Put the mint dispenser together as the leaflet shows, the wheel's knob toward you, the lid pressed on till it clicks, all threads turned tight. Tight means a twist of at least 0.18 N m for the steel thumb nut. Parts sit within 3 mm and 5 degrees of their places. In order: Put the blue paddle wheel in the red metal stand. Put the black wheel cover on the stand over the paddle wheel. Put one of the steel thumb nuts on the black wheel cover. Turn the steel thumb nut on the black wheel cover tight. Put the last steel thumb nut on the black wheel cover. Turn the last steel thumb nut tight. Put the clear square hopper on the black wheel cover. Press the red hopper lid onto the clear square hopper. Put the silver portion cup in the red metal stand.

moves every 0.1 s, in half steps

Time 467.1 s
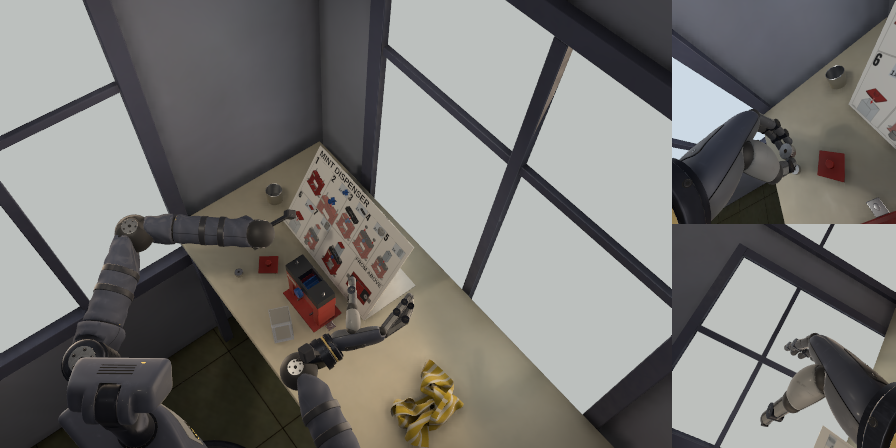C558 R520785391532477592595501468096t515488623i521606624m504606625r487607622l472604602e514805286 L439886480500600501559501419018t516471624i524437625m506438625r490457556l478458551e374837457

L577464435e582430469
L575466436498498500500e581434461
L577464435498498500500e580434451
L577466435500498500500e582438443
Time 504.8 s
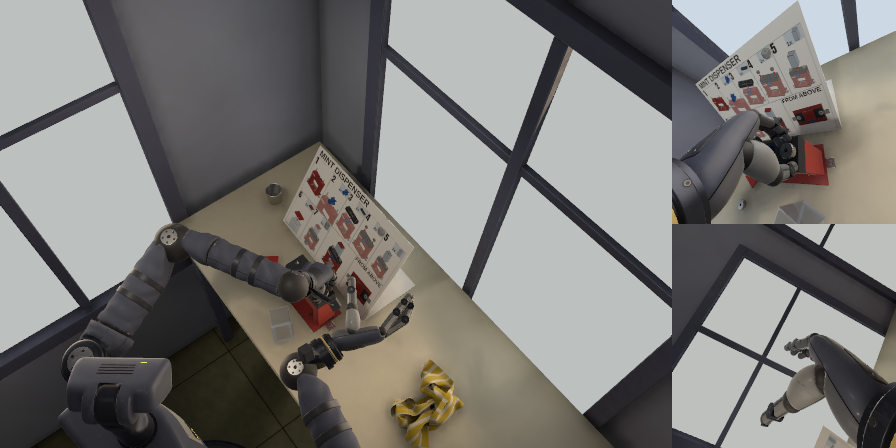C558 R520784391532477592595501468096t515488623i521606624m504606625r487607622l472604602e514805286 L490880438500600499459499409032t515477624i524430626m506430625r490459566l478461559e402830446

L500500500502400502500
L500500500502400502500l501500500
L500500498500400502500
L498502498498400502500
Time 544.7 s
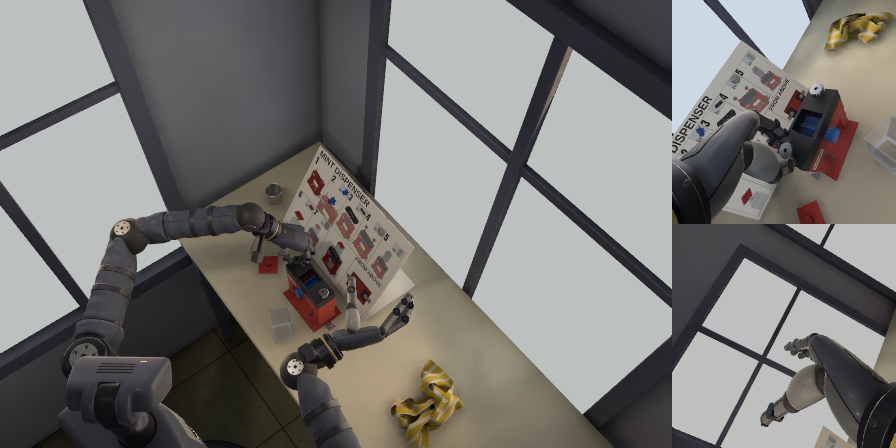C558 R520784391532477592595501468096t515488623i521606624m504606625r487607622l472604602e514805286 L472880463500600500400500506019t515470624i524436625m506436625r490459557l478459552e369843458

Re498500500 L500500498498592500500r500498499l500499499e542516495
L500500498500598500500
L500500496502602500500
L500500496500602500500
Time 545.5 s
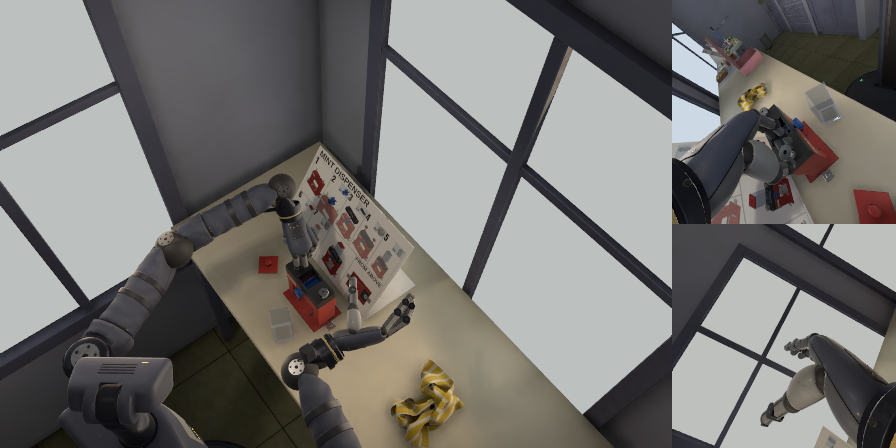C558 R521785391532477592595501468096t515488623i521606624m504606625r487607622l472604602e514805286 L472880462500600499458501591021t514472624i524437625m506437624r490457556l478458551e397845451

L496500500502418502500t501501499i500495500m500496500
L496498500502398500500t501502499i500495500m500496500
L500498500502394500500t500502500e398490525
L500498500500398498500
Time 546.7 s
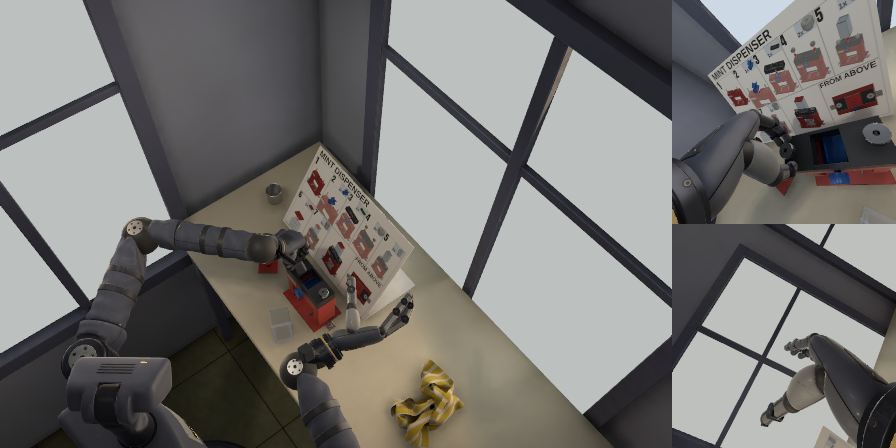C558 R520784391532477592595501468096t515488623i521606624m504606625r487607622l472604602e514805286 L472880462500600499445500417031t515476624i524431625m506430625r490459564l478460557e378839457

L500498498502416502500t500490500i500509500m500510500
L500498498502448502500t500488500i500511500m500512500
L498502500500474502500t500494500i500506500m500505500
Lt501496498i499500499m500501498r500500499l500500499
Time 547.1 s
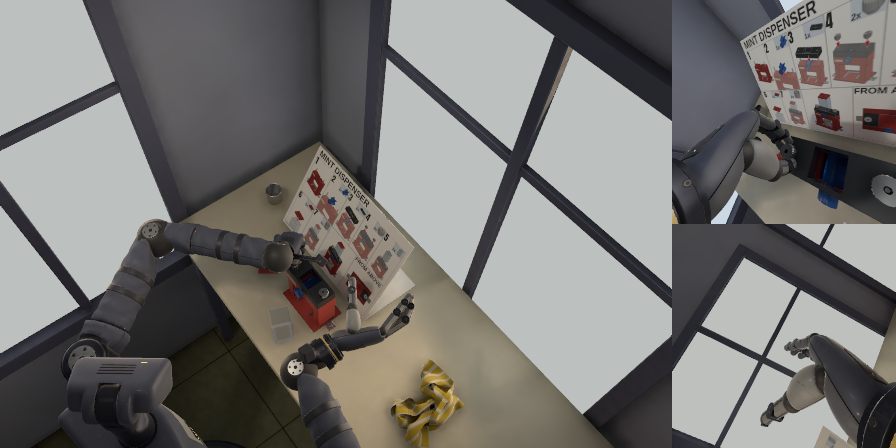C558 R520784391532477592595501468096t515488623i521606624m504606625r487607622l472604602e514805286 L472880462501600500486500401020t514471625i524436626m506437626r491459566l479461560e388836454

Lt502489496i499502498m500502497r500500497l500500497
Lt502486495i499505498m500505497
Lt501489497i499505498m500504498r499500497l501500497
L500500502500514500500t501493498i499504499m500503499r499500497l501499498
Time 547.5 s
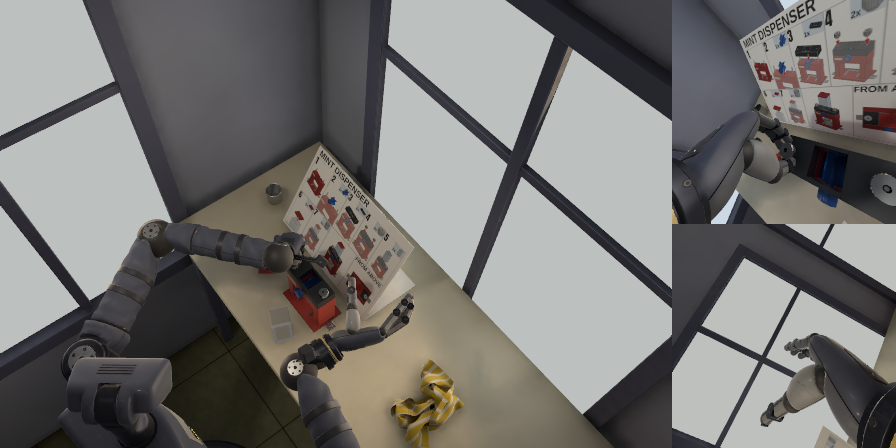C558 R520784391532477592595501468096t515488623i521606624m504606625r487607622l472604602e514805286 L472880462500600500485500401019t515470624i524435625m506436625r490459563l479461556e389836454

L500500502500534500500l501499498e473494508
L500500500498562500500t501492498r500500497l500500498
L500500500498588500500t501491498l500500498
L500500500500602498500t501490498i499505499r500499497l500500498
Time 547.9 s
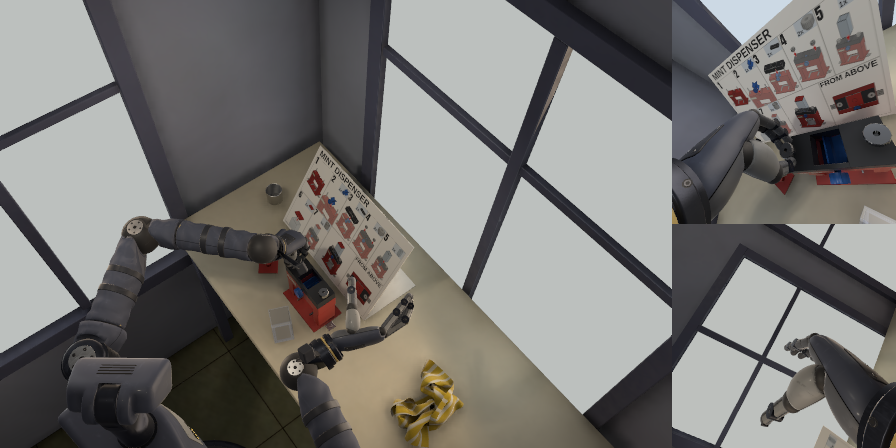C558 R520784391532477592595501468096t515488623i521606624m504606625r487607622l472604602e514805286 L471880462499600500437499422019t515470624i524435625m506436625r490460560l479460554e378837456

L500500498500604498500m500504499r500499497l500499498e435514511
L500500498500600500500t501488496i499506498m500505498l500499498
L500500498500594500500t501489497i499507498r500499498e474514504
L502500498500592498500l500499499
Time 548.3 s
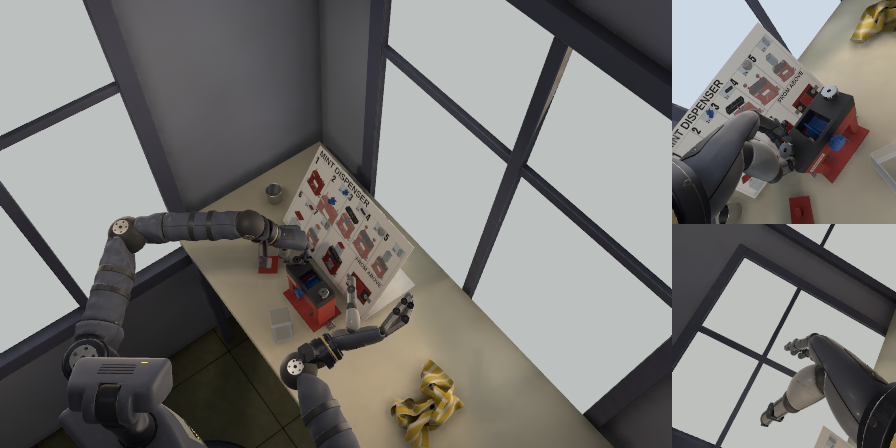C558 R520784391532477592595501468096t515488623i521606624m504606625r487607622l472604602e514805286 L471880463499600500403499476019t515469624i523435625m506436625r490459557l478459552e368841458

L500500498500590498500r500499499
L500500498500590500500
Re500500500 L500500498500594500500e557512491
L500500496500600500500
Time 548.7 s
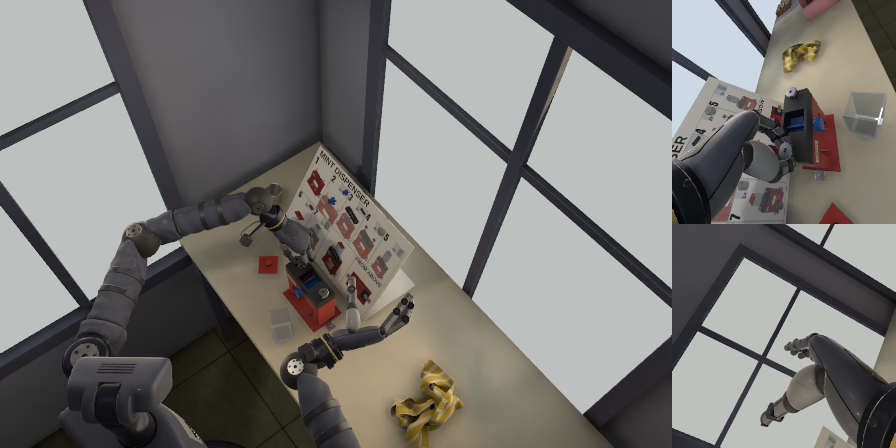C558 R520784391532477592595501468096t515488623i521606624m504606625r487607622l472604602e514805286 L472880463500600500410500543019t515469624i523435625m506436625r490458556l478458551e376845458

L500500496500604500500
L500500496500604500500r500499499
L498500496500574500500t501495498i500503499m500502499
L498500496500528500500t501500500i500499500m500499500r500501500
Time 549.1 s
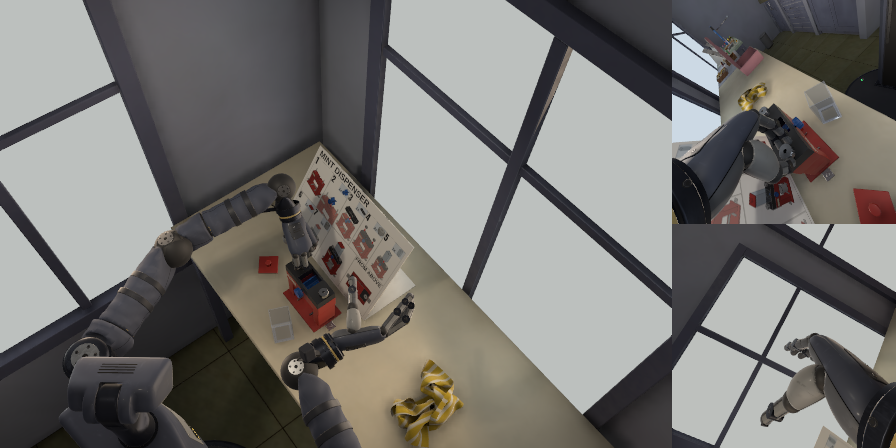C558 R521785391532477592595501468096t515488623i521606624m504606625r487607622l472604602e514805286 L472880463501600499459501591020t514471624i523436625m506437624r490457556l478458551e397845451

L498500498502474502500t500501500i500497500m500498500r500501500e467496515
L496500500502426502500t501501500i500496500m500496500
L496500500502402502500t501502499i500496500m500496500
L498500500500396500500i500498500
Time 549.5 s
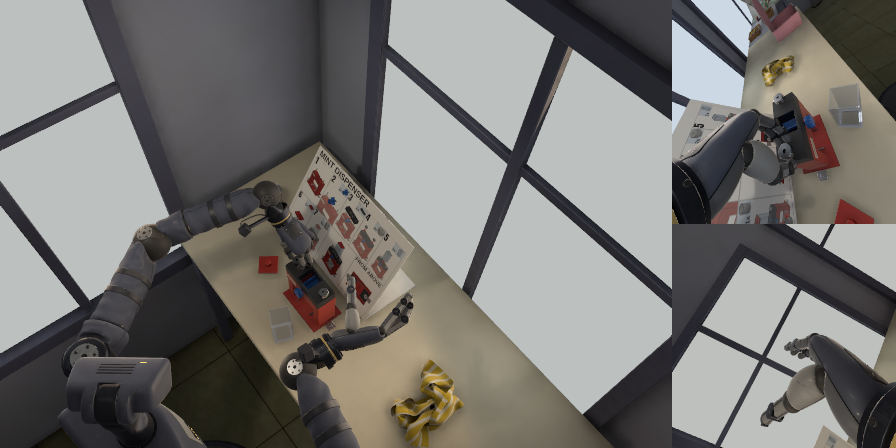C558 R520784391532477592595500468096t515488623i521606624m504606625r487607622l472604602e514805286 L471880462499600500418499558027t515474624i523432625m506432624r490458556l478458551e383845456

L500498498500396498500t500502500r500500502l500501501e409482518
L500498498502402498500t500502501i500499501m500499501r500501504
L500498498502410498500m500499501r500502507l501502505
L500498500500414498500r500501506l501501503
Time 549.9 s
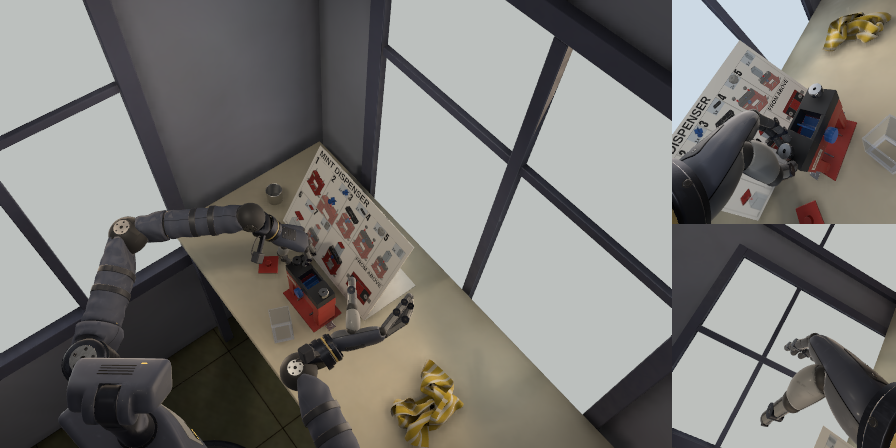C558 R520784391532477592595501468096t515488623i521606624m504606625r487607622l472604602e514805286 L472880462499600500401499490030t515476624i523431626m506431625r490460561l478460554e369840458

L500500500500414498500m500499500l501502504e498486500
L500500500500408500500r500500502l501501503e520508498
L500500500500400500500r500500502
L502502500500394500500r500500502l500500502
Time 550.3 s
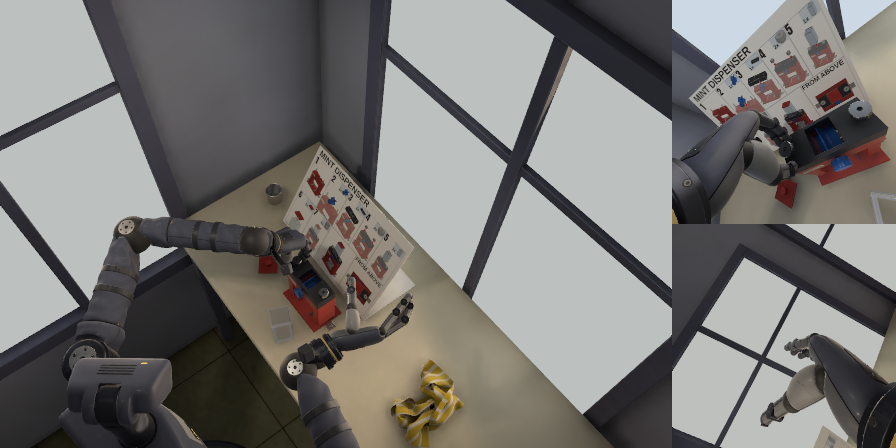C558 R520784391532477592595501468096t515488623i521606624m504606625r487607622l472604602e514806286 L471880463500600499431500427031t515476625i523431626m506430625r490460565l479461558e373839458

L502496500502390500500
L500498498502404502500t500492500i500509500m500508500l500500502e580476477
L500498498500438502500t500487500i500513500m500512500
L500500500500468502500t500491500i500507500m500509500
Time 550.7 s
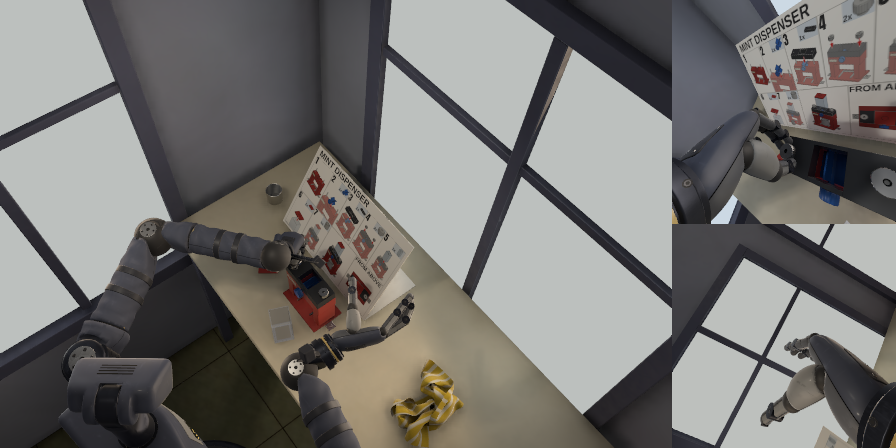C558 R521784391532477592595501468096t515488623i521606624m504606625r487607622l472604602e514805286 L472880462501600500481500402021t515471625i524436627m506436626r490460566l479461559e387835454

L498502500t501496498i499502498m500500498l500499500
Lt502490496i499504497m500501497r500500497l500499498
Lt502488495i499506497m500502497l501500497
L500500500500498500500t502489497r500500497l501500497
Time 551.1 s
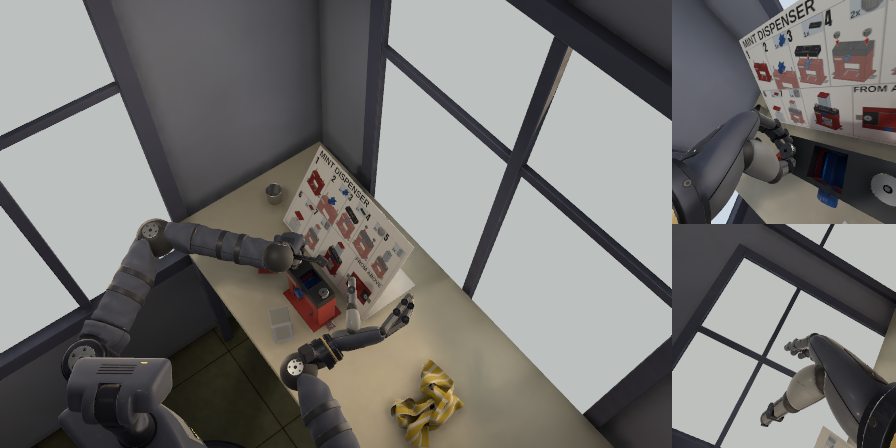C558 R520784391532477592595501468096t515488623i521606624m504606625r487607622l472604602e514805286 L472880462500600500486500401019t515470624i524436625m506436624r490460563l479461557e388835453

Lt502488497i499508498m500504499r500500497l501500497
L500500500500500500500
L500500500500510500500r500500497l500500498
L500500500500528500500t502487497i498508498m500504499r500500497l500500498
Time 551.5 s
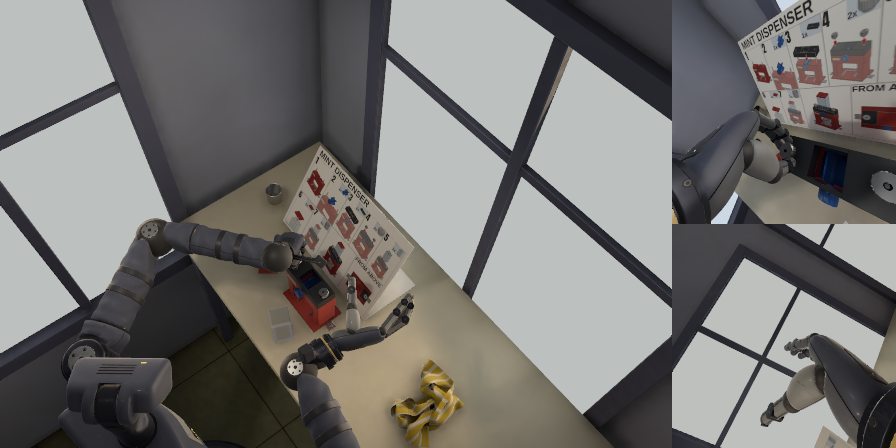C558 R520784391532477592595501468096t515488623i521606624m504606625r487607622l472604602e514805286 L472880462500600500481500402019t515470624i524436625m506437624r491460560l479461555e388836454

L500500500500552500500l500500498
L500500500498582500500t502491497i499506498m500502499r499499497l500499498e431510520
L500500500498600500500
L500502498500604500500t502490497i499507498m500503499l500499499
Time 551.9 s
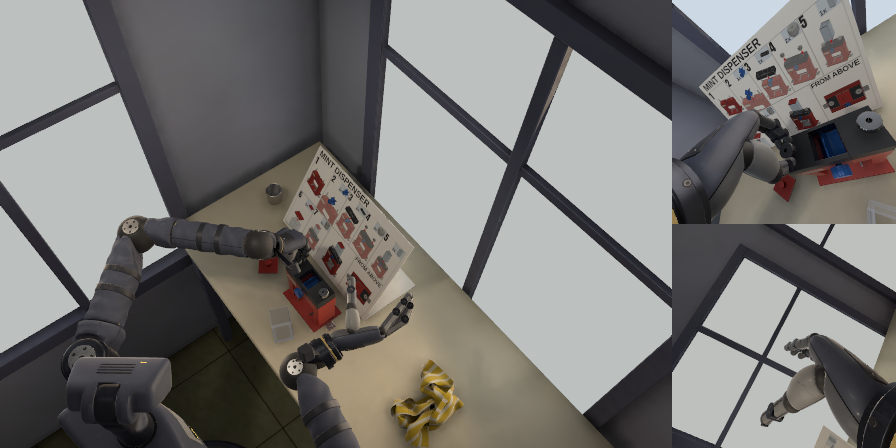C558 R520784391532477592595501468096t515488623i521606624m504606625r487607622l472604602e514805286 L471880463499600500427499431019t515470624i524435625m506436624r490459557l479460552e375838457

L500500498500602498500t502488497i498508498m500504499r500499499l500499499e450512508
L500500498500596498500t502487497i498509498m500505499
L500500498500592500500r500498499l500499499
L500500498500590500500m500505498
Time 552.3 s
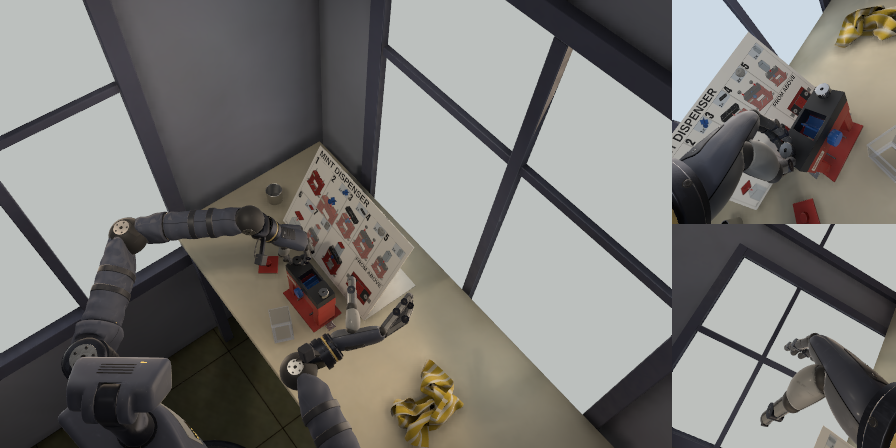C558 R520784391532477592595501468096t515488623i521606624m504606625r487607622l472604602e514805286 L472880463499600500400499496019t515469624i524435626m506436625r490458556l478458551e369842458

Re500500500 L500500498500590500500i499510497e530520498
L500502496500594500500e550514492
L500500496500598500500
L498500496500602500500
